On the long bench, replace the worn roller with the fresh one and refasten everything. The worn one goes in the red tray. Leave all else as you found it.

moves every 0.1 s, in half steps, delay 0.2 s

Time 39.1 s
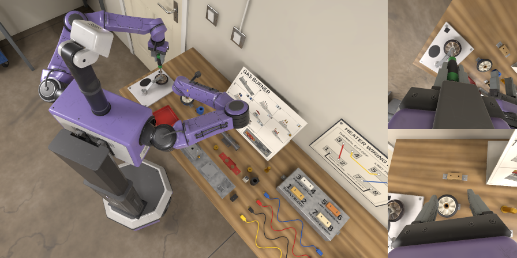C563 R519785448533582547582500443070e556707368 L471764479500600500594500466025e391692458

hold
L499498504
L501498504
hold
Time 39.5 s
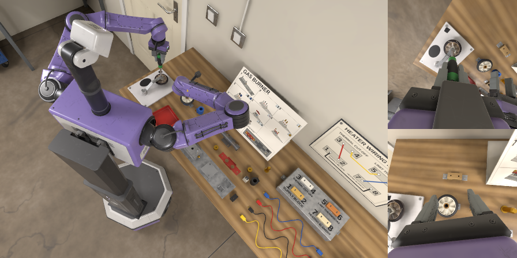C563 R519785448533582547582500443070e556707368 L471764480500600499594500466025e392692458

hold
hold
L500502500
L500506498502494500500
L500506498502456500500
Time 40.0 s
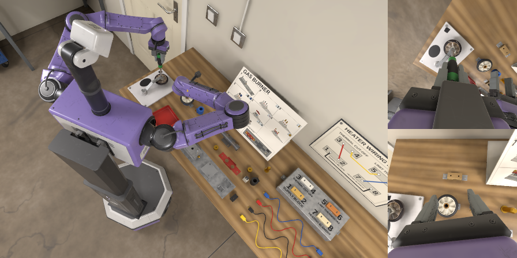C563 R519785448533582547582500443070e556707367 L471764480500600499594500466025e392692458

L500502498500416500500
L498500500500388500500e500492498
L498500500500380500500
L498500500500380500500
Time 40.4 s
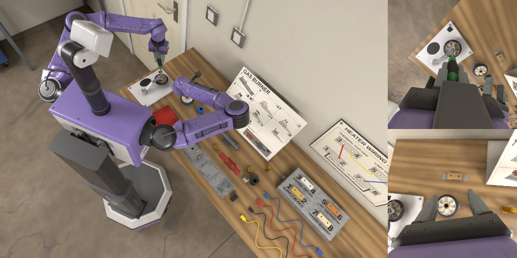C563 R519785448533582547582500443070e556707368 L471764479500600500600500510025e391692458

L500500500500380500500
L500500500500380500500
L500500500500380500500
L500500498500380500500
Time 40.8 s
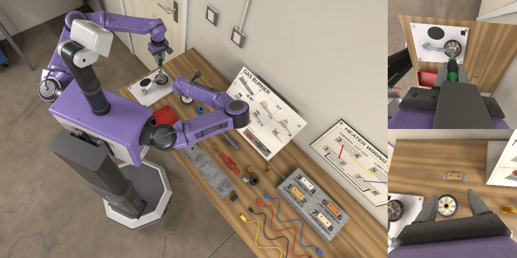C563 R519785448533582547582500443070e556707368 L471764480500600500563500578025e391691458

L500500498500380500500
L500500500500380500500
L500500500498380500500e505492495
L500500500498380500500
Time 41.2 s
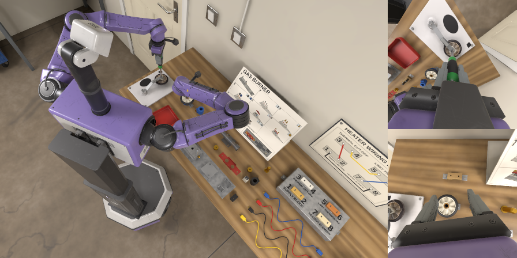C563 R519785448533582547582500443070e556707368 L470764479501600500499500600025e391691458

L500500498500382500500
L500500498500382500500
L500500500498380500500
L500500500498380500500
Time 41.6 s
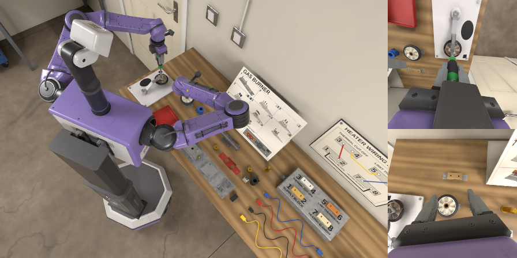C563 R519785448533582547582500443070e556707368 L470764479501600500422500563025e392689457

L500500500498380500500
L500500498500380500500
L500500498500380500500
L502500500498380500500
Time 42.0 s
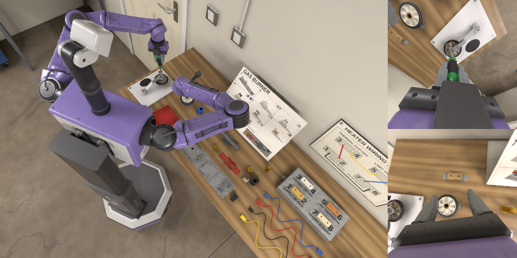C563 R519785448533582547582500443070e556707368 L470764479501600500401501489025e392689457

L502500500498380500500e507492493
L500500500498380500500
L500500500500380500500
L500500500500380500500
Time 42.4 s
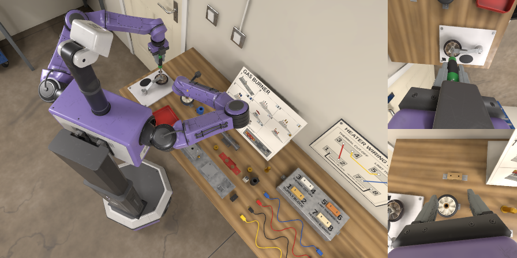C563 R519785448533582547582500443070e556707368 L471764479500600500437500422025e393687456

L500500500500380500500
L500500500498382500500
L500500502498388500500
L500500500500424500500
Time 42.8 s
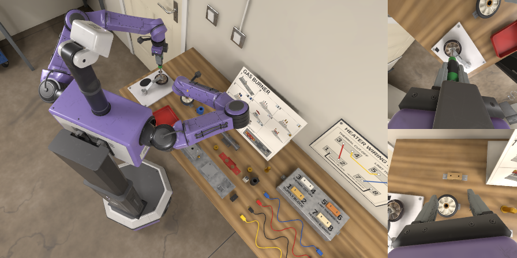C563 R519785448533582547582500443070e556707368 L471764479500600500511500401025e393686455

L500500500500464500500
hold
hold
R492502491499518518460 L500492500
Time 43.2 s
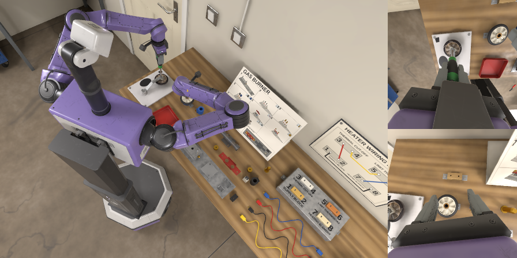C563 R519785448533582547582500443070e556707368 L471764479500600500543500410025e394686455

R485502482500538535460 L500484500500506500500
R477502473500562549460 L500480500500528500500
R473504470497574553478 L500482498502554500500
R472504468495584554500 L495482497502582498500
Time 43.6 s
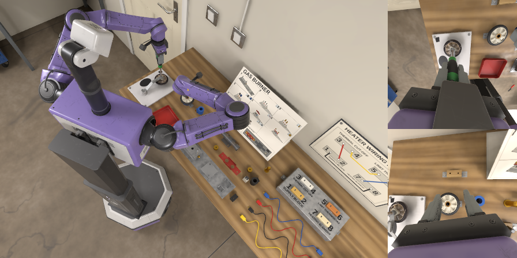C563 R517786446528586543572511431028e557710366 L471762480500600499541499409025e394685454

R472504468491588552500 L490484491502602498500
R472502468488590547500 L479488485502612498500
R472502468485592541500 L470492477504618497500e460486503
R472500466479594534500 L463494472503620495500e448486503
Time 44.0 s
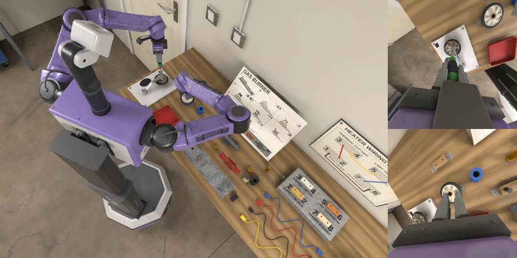C563 R512786440515595527518524405015e557714364 L470760478501600500487500401025e390684455

R472500466478592528500 L459498470505620495500
R475500470477582522500 L456498469507620495500
R480502475478568516500 L456498469508622497500
R487500484485542509500 L458498469510622496500
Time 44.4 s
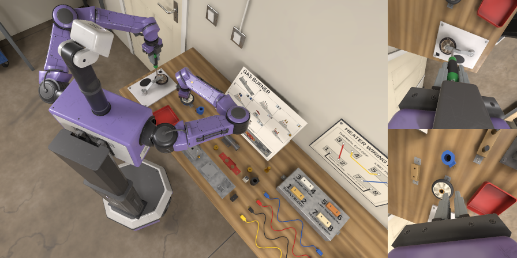C563 R507786434504600509456510411015e557716366 L463759473505600501421505439025e379682456

L458498469510620496500
L458498469512620496500
R500498500500500500500 L458498469512620496500
L457500471514620498500
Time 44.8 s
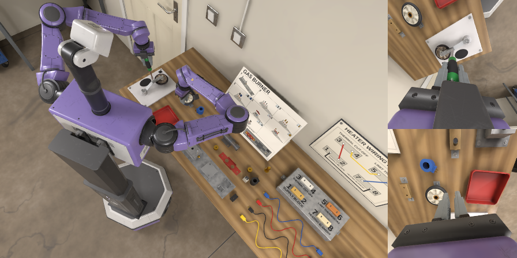C563 R505787431500600500435500424015e557717367 L453758467510599502403509524025e367683455

L457500471516620497500
L459502470518620497500
L463502474518620497500
L468508477518620499500
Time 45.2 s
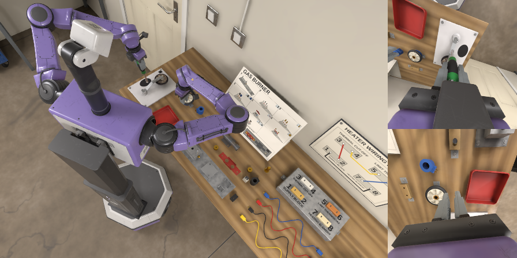C563 R505786432500600500435500424015e557717367 L445759461514599503450504587025e356684454

L475512482518618501500
L484518489518614501500
L491520493519610503500
L495522497519610503500
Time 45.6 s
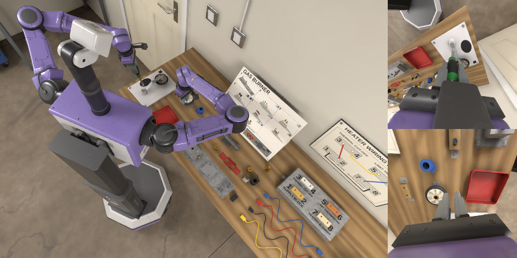C563 R505786432500600500435500424015e557717367 L440761458517598503525493597025e349686453

L498522498519610503500
L500524498519610503500
R500500500 L500524498519608503500
L500522500519608503500
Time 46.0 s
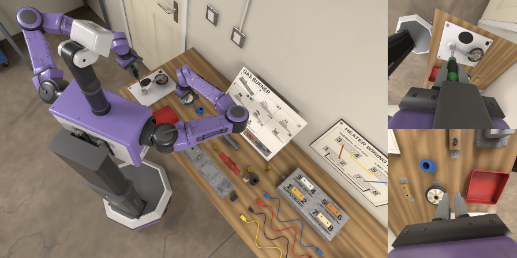C563 R505786432500600500435500424015e557717367 L440765457518598503577485562025e349687454

L500520500519606503500
L500518500517596503500
L500512500515580504500
L500506500511550502500
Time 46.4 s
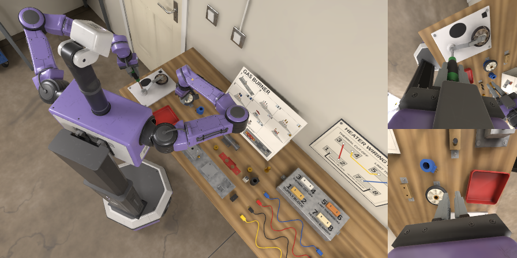C563 R505786432500600500435500424015e557717367 L440769457518598502598483488025e350688455

hold
hold
hold
L500502498
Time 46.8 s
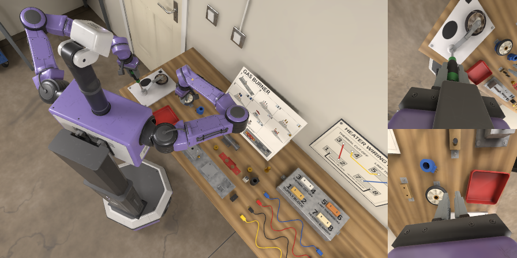C563 R505786432500600500435500424015e557717367 L440770457517598503593485466025e351688455

L500506498
L500508498
L500506500
L502502500
L504500501
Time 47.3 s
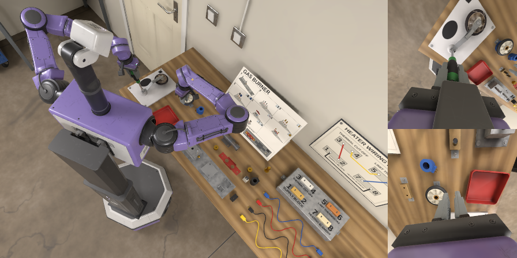C563 R505786432500600500435500424015e557717367 L440772457517598503593485466025e351689455

L506500501
L508500501
L512500502497500507500
L519498505496500513500
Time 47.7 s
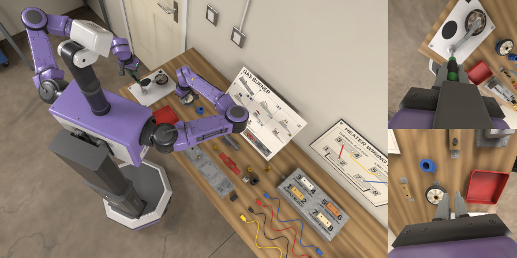C563 R505786432500600500435500424015e557717367 L440772457517599503593485467025e353688455

L523498504497500517500
L523498502497500517500
L519498503498500512500
L514500502498500511500
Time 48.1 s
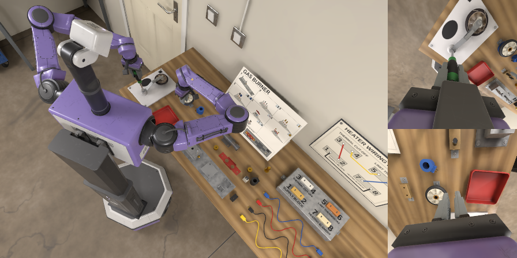C563 R505786432500600500435500424015e557717367 L444772458506600501594495467025e363686457

hold
L502502500
hold
hold
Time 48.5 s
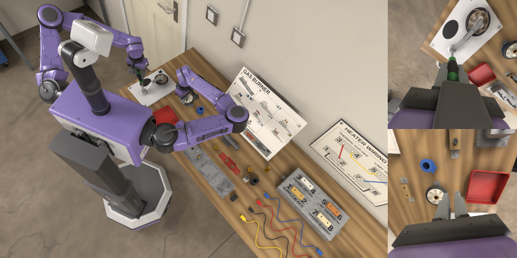C563 R505786432500600500435500424015e557717367 L446772458500600500594500467025e368685457

hold
hold
L500500500500494500500
L500500500500456500500e506494497
L500500500500416498500
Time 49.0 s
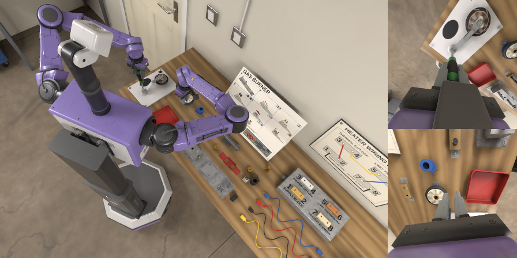C563 R505786432500600500435500424015e557717367 L446772458500600500595500468025e368685457

L500500498498388498500
L500500498498378498500
L500500498498376498500
L500500498498378498500
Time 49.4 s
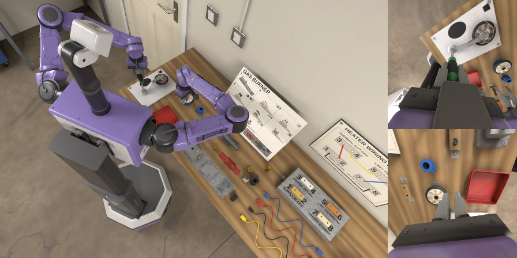C563 R505786432500600500435500424015e557717367 L446772458500600500595500530025e368685457

L500500498498380500500
L502500498498380500500
L502500498498380500500
L500500498498380498500e506496497
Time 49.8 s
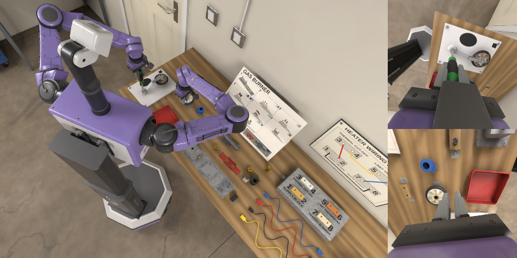C563 R505786432500600500435500424015e557717367 L446772458501600500554499584025e368685457

L500500498498380498500
L500500498498380498500
L502500498498380500500
L502500500498380500500
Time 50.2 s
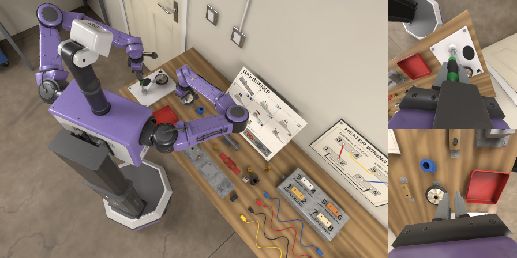C563 R505786432500600500435500424015e557717367 L446772458501600500479500598025e368684456

L502500500498380498500
L500500498498380498500
L500500498498380498500
L502500498498380498500
